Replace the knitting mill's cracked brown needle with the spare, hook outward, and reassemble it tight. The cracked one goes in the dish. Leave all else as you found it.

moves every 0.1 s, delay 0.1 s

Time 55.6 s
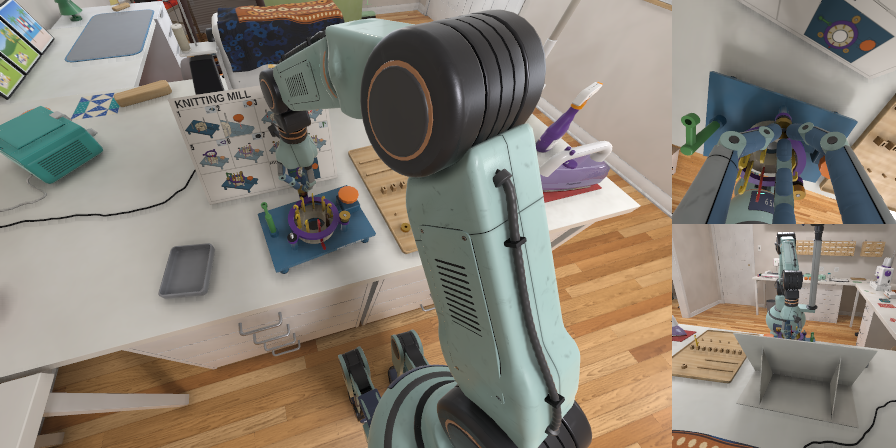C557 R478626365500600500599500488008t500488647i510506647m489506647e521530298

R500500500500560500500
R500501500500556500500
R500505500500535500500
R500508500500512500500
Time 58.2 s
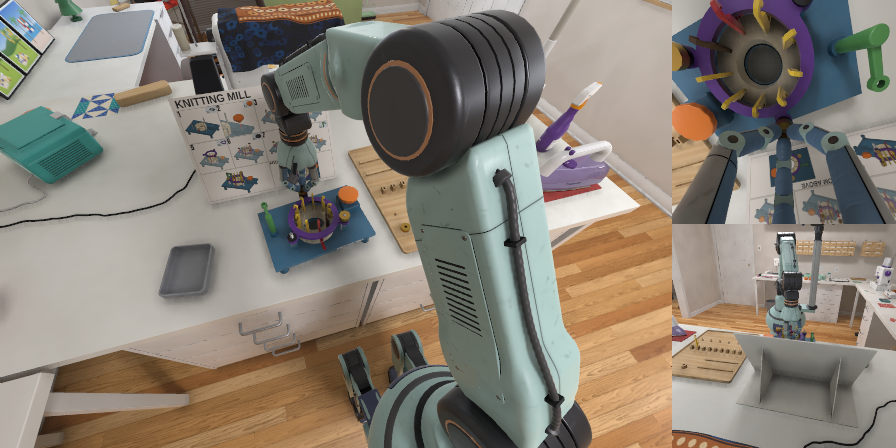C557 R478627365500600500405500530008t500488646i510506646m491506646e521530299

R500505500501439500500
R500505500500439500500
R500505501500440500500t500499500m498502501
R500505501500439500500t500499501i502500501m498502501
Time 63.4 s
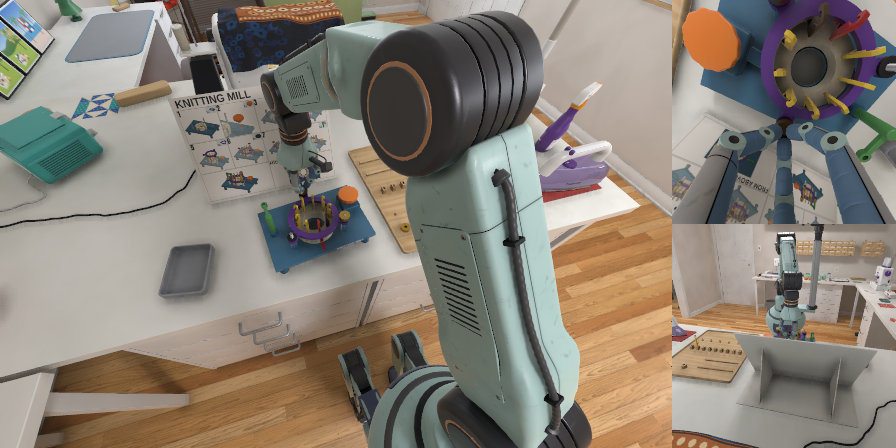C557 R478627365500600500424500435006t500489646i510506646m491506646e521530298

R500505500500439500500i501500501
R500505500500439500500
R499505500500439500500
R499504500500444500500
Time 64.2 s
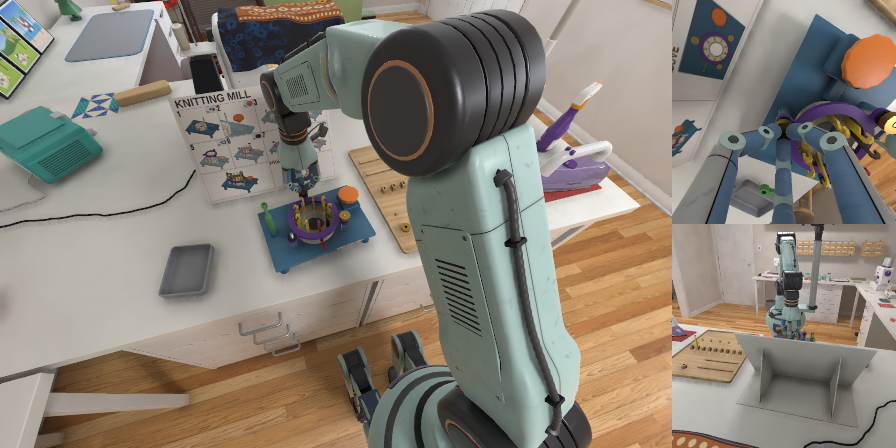C557 R478626365500600500534500406010t500487647i511506647m488506647e521529298

Ri499500500
hold
R500500500500503500500t500495500i505502500m496503500
R500496500500522500500t500486500i512507500m489507500
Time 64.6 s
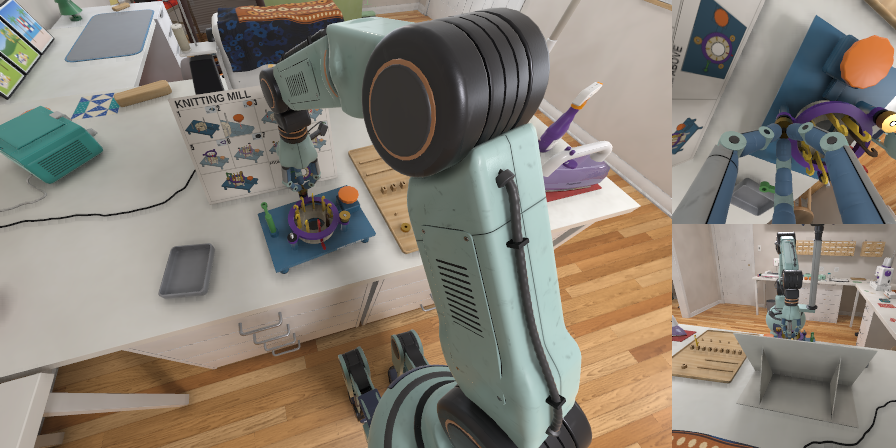C557 R478626365500600500533500405010t500487647i511507647m488506647e521529298

R500493500499543500500
R500495500499553500500
R500498501500554500500
R500500501500553499500
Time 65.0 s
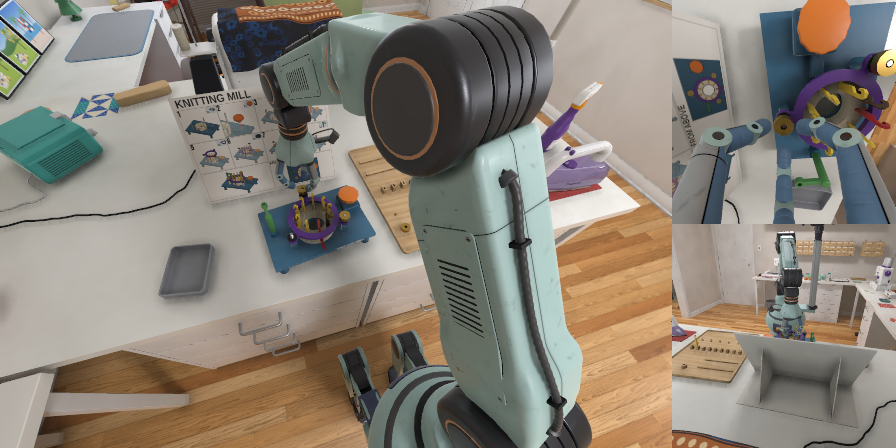C557 R478624365500600500453500412035t500474647i522513647m478513647e521529297

R500500500500554499500
R499500500500554500500
R500500500500554500500
R500500500500554499500
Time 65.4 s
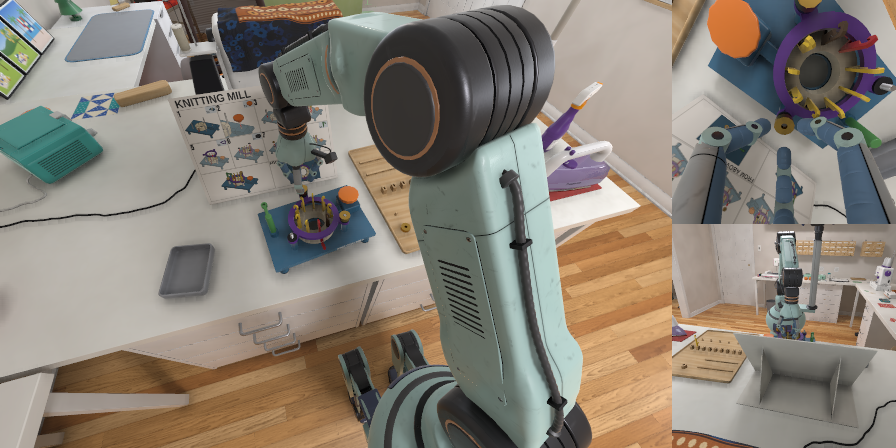C557 R478624365500600500407500464035t500474647i522513647m478513647e521529297

R500501500500551499500
R500505500500532500500
R500509500
R500511500
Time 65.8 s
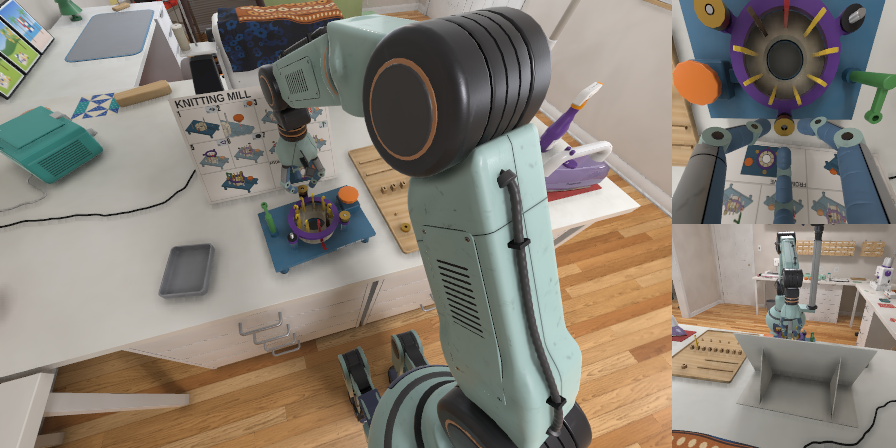C557 R478626365500600500401500512035t500474647i522513647m478513647e521530298

R500511500
R500509500500500500500
R500507500
hold
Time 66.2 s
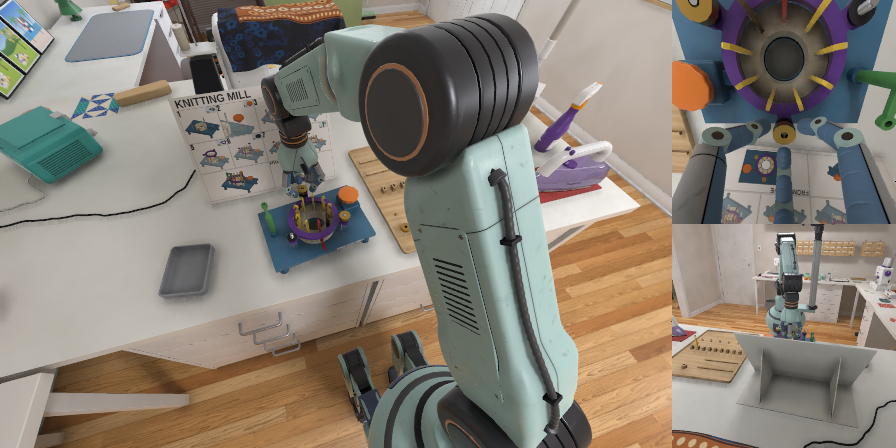C557 R478630365500600500401500512035t500474647i522513647m478513647e520531299

R500501500
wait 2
Rt500506500i495497500m505497500
hold
Rt500506500i495497500m505497500
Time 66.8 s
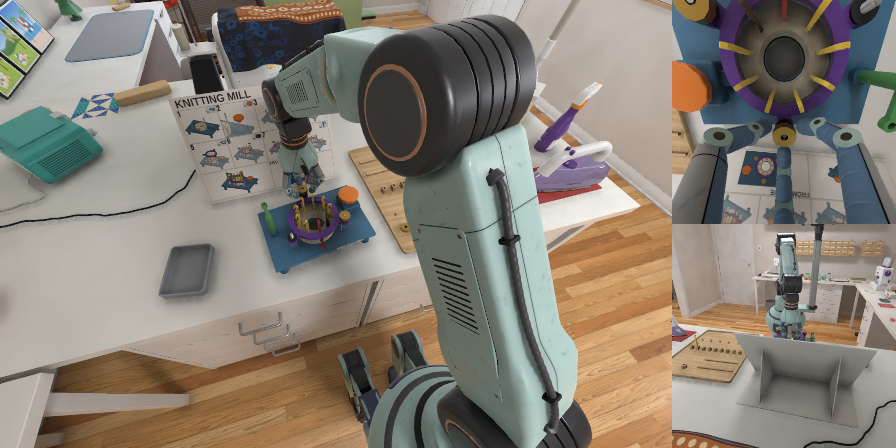C557 R478630365500600500401500512028t500479647i519511647m481511647e520531299

Rt500506499i495497499m505497499
Rt500501499i497498499m505497499
Rt500504498i494496497m506497497
Rt500508496i489493494m510494494
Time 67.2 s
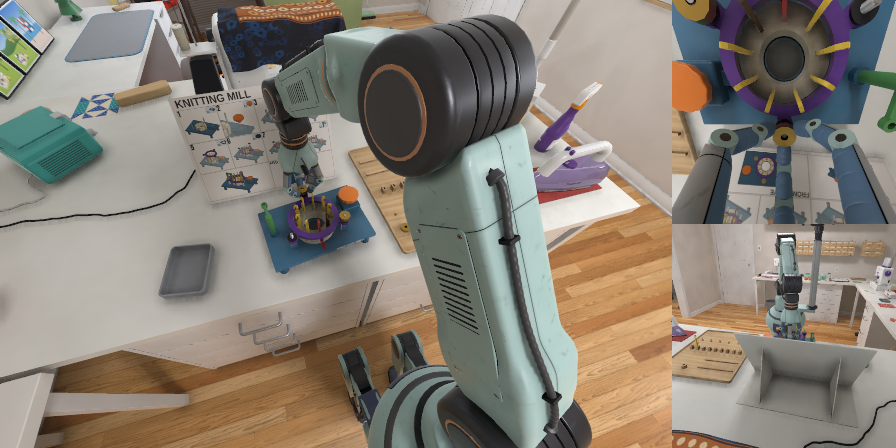C557 R478630365500600500401500512023t500480647i518510647m483510647e520531299

Rt500512495i485492492m514492492
Rt500512495
hold
hold
R500498500
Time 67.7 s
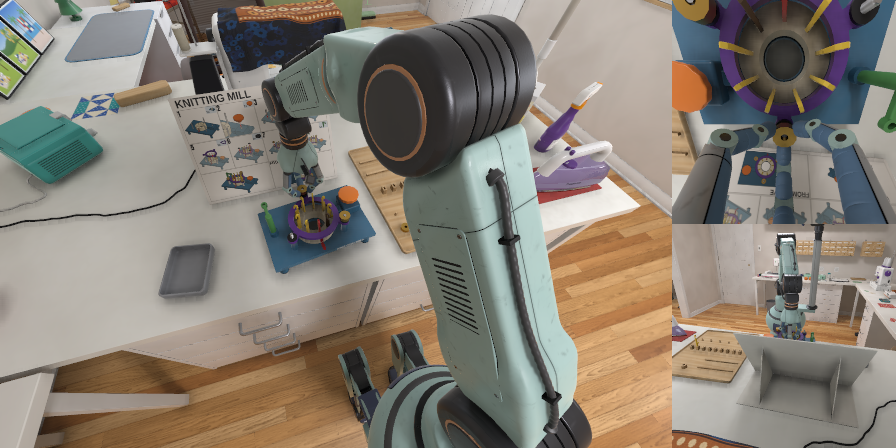C557 R478630365500600500401500512021t500482646i517510646m484509646e520531299

R500496500
hold
hold
hold
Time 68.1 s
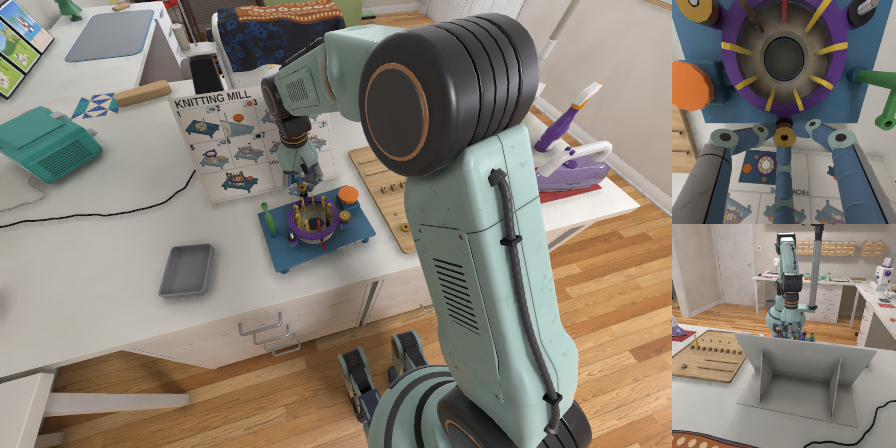C557 R478629365500600500401500512021t500482646i517510646m484509646e520530299

R500487500
R503475500500501500500
R515473498500507500500
R530478496499514500500
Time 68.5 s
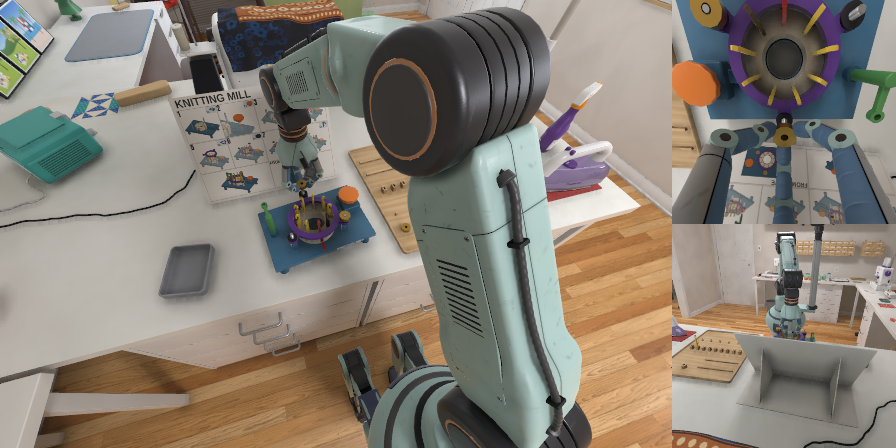C557 R479622365500600500401500514021t500482646i517510646m484509646e523527296

R544489495499521500500
R553501494500525500500
R556509494500526500500
R556513494500527499500
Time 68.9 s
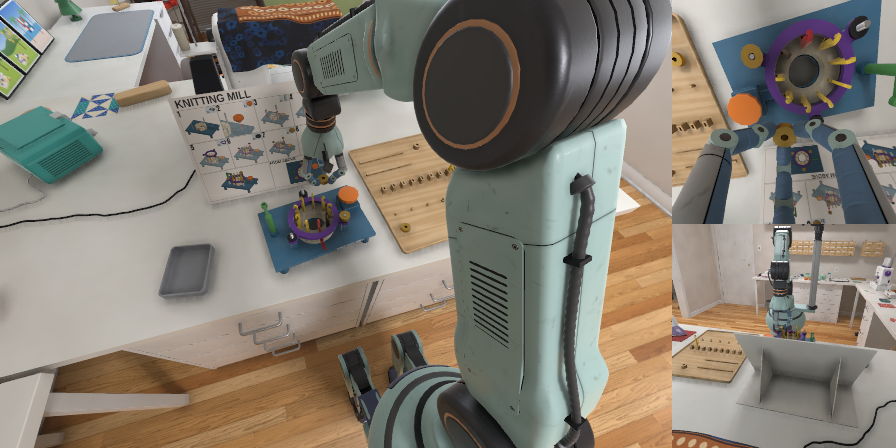C557 R499619363499600500411499545021t500482646i517510646m484509646e533520290

R554516494500526499500
R553518493500525499500
R553519494500525499500
R552520494499525500500
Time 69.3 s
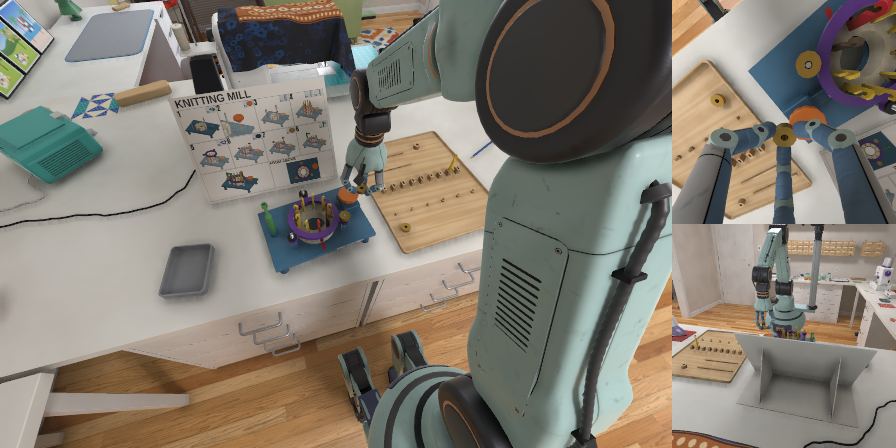C557 R526628360500600500438500579021t500482646i517510646m484509646e540518288

R552522494499525500500
R552523494500525499500
R551523494500524499500
R548522494500523499500i486491492
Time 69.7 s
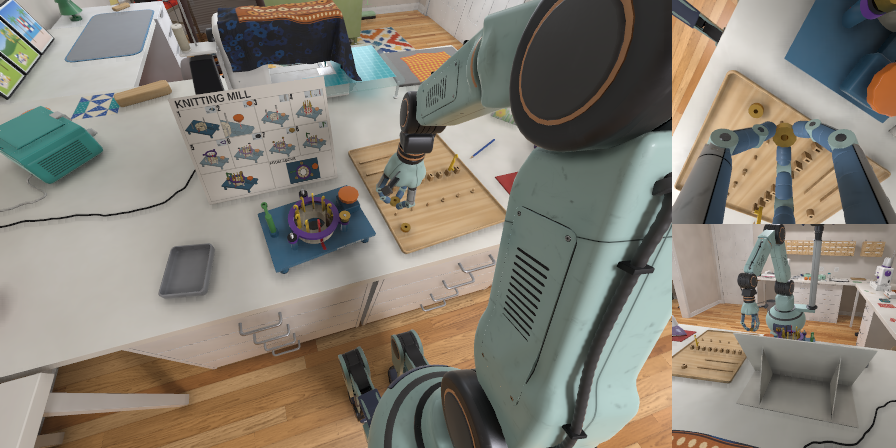C557 R546636357499600500468500595021t500482646i517510646m484509646e546519291

R542522495500520499500
R533522496500516499500
R520524498500510499500
R508525499500504499500
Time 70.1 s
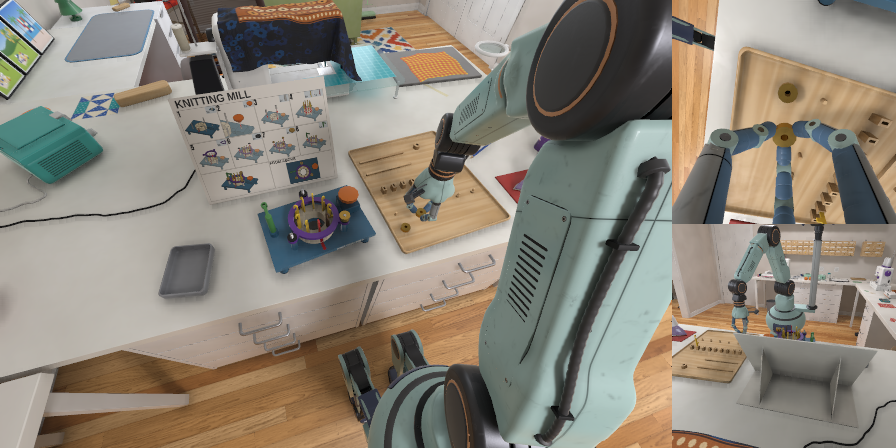C557 R563648355499600500496500600021t500482646i517510646m484509646e551522297

R502520500
R500513500
R500507500i486491493m513494494
hold
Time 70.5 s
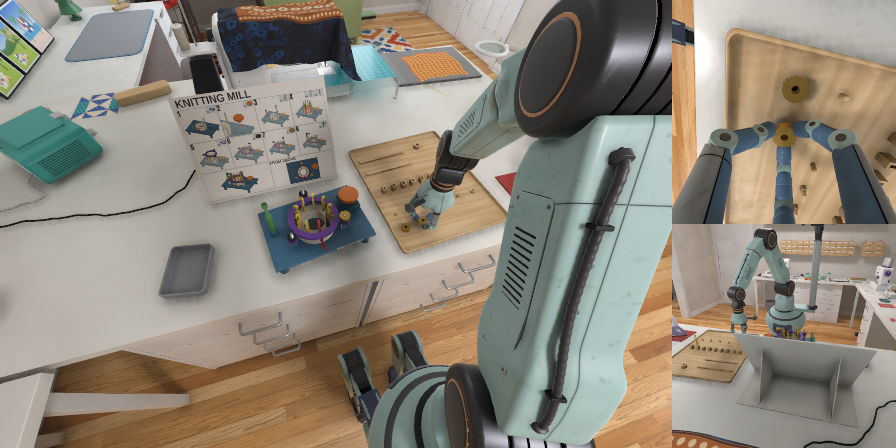C557 R564654355500600500497500600021t500482646i517510646m484509646e552525300

hold
hold
Rt500506498i492495497m506496497
Rt500499500i499500500m500499500
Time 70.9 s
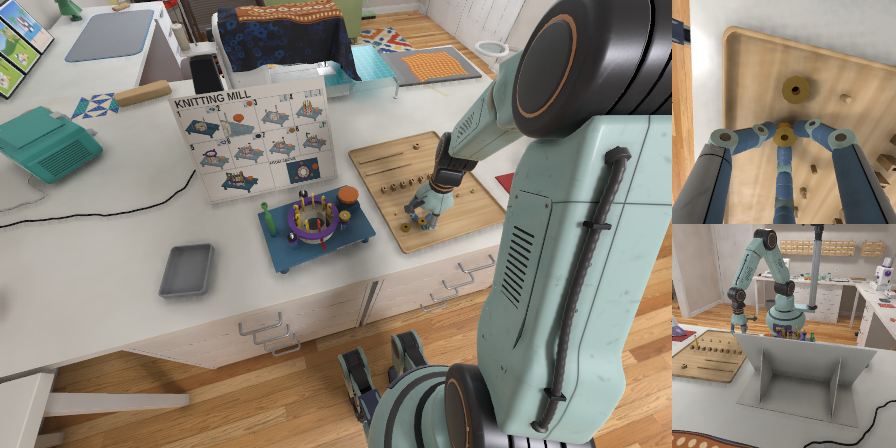C557 R564654355500600500497500600021t500481646i517510647m485510646e552525300

Rt500498500i502501500m498501500
Rt500496500i503502500m497502500
Rt500491499i508504499m492505499
Rt500492500i507504499m492504500
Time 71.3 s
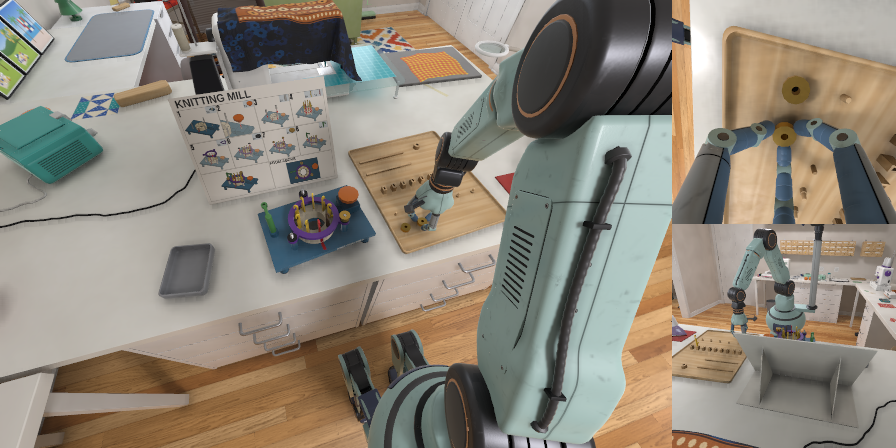C557 R564654355500600500497500600028t500478647i520511647m482511646e552525300

Ri504503500m494503500
hold
hold
hold
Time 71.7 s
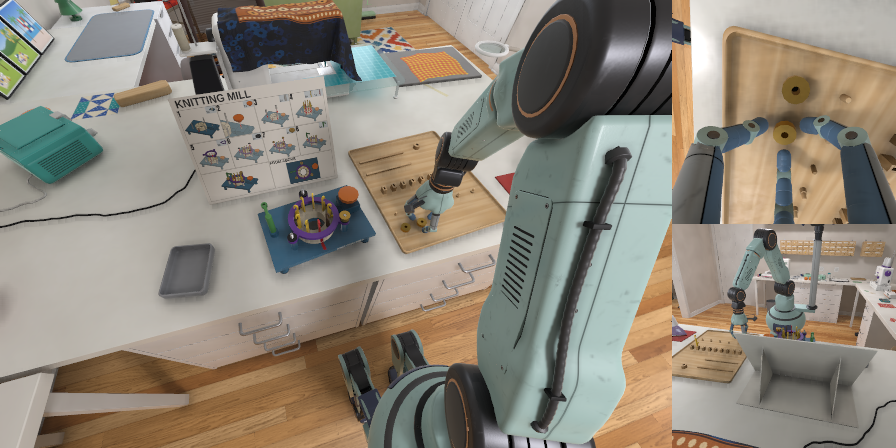C557 R564654355500600500497500600042t500471647i525515647m475515646e552525300

R498487499500502500500t500512500i490494500m510494500
R493474499500508500500i489494500
R481470496500524500500t500513500i489493500m510494500
R468471494500540500500t500506500i494497499m506497500
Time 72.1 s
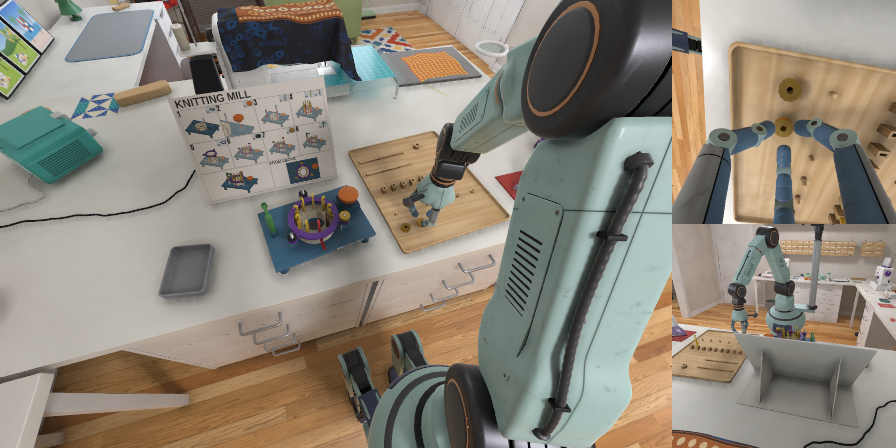C557 R558644354500600500523500597017t500484647i515509647m485509647e550521294

R461473493500548500500t500505500i495497499m504498500
R459475492499551500500m504498500
R459476492499552500500t500504498i495497498m504498498
R458475492500553500500t500501500i499499500m502499500
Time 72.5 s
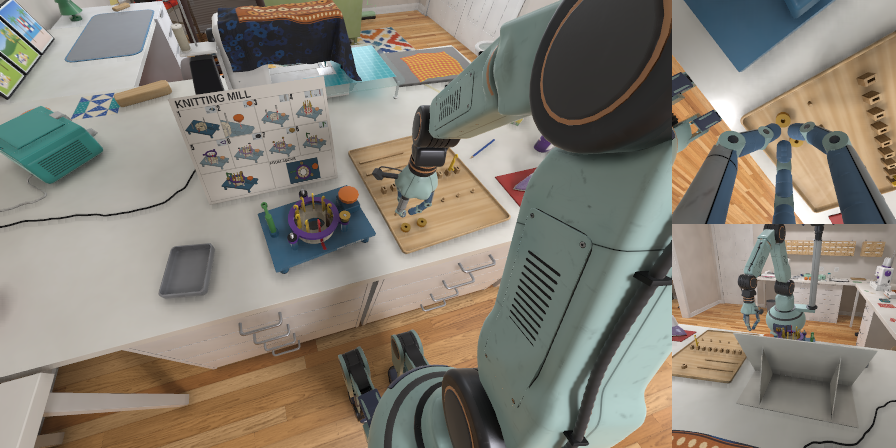C557 R542634351501600500578499563009t500488646i511506646m489507646e544516285

R458475492500553501500
R459476492499553501500
R459478492499553500500
R458480492500552500500
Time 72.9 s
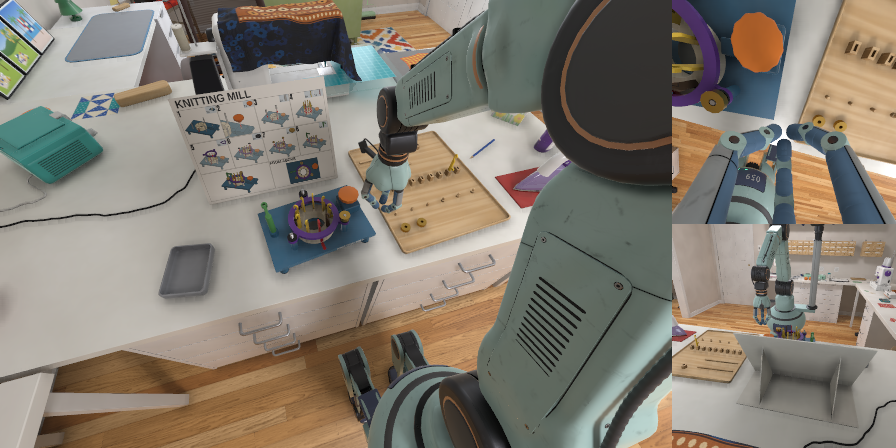C557 R524623347500600500599500489008t500488647i510506646m489506647e541513277

R461486493500549500500
R466491494500544501500
R475497495499533501500
R483500497500523500500
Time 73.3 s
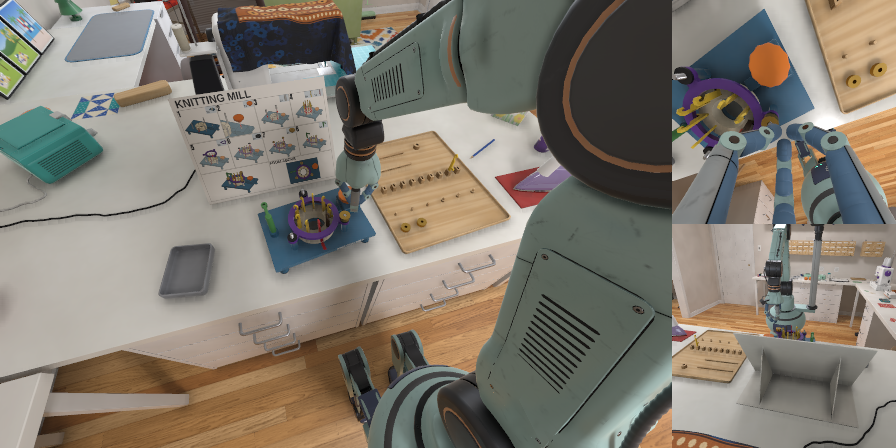C557 R509619345500600500573500432008t500488647i510506646m489506647e539512276

R490501498500514500500
R494501499500507501500
R498500500500503501500
R500500500
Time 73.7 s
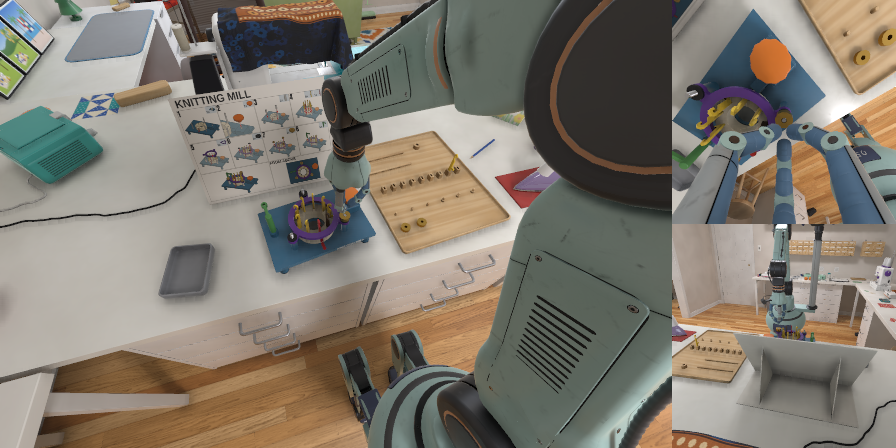C557 R506619344500600500563500422008t500488647i510506646m489506647e538513276

hold
hold
R500508500
R499515499
R499517499
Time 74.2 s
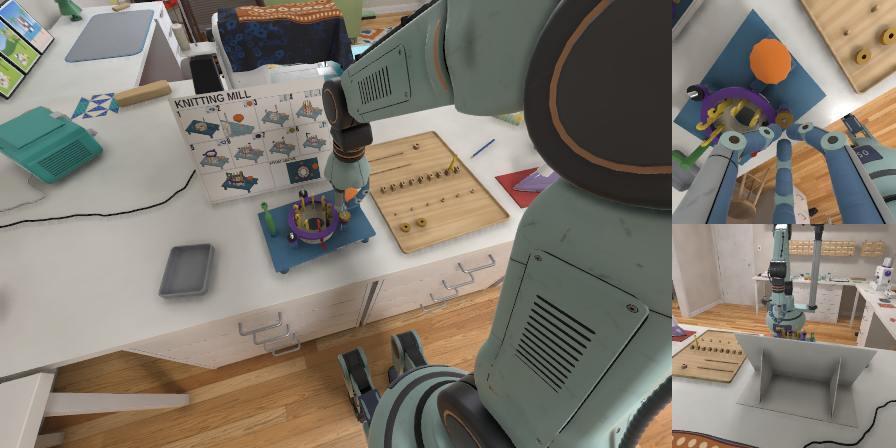C557 R506622344500600500563501422008t500488647i510506646m489506647e537513278

R500516500
R501514500
R500512500500496499500
R500506500500477500500
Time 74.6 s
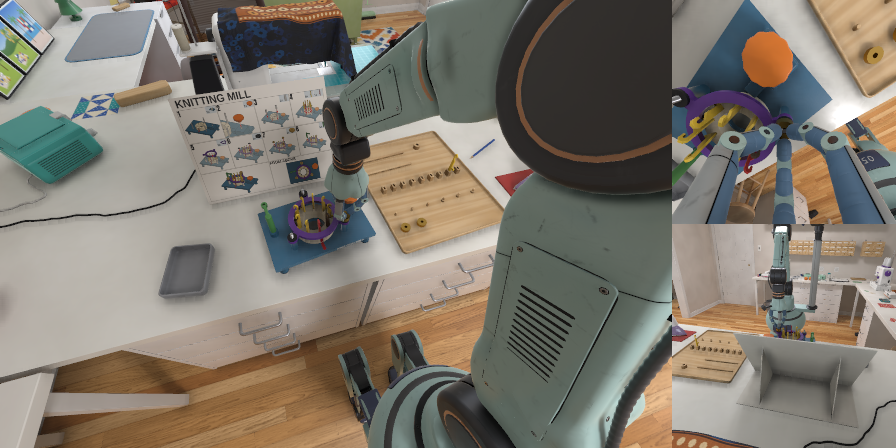C557 R506628344500600500563500423008t500488647i510506646m489506646e536515281

R500505500500457500500
R500504500500447500500
R500504500500444500500i501500501
R500504500500444501500
